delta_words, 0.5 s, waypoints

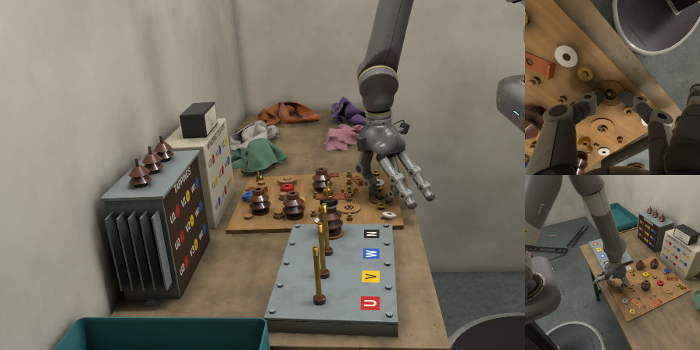R 238 534 1229, 0 100 0, 56 0 -83, 28, tips 0 -27 176, 30 125 157, 0 24 179, -30 125 157. Camera 573, -4 35 94, 99 10 0

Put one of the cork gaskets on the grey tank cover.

R left 1 up 14 near 1 close 15t500508497i500486511m500487495r500486511
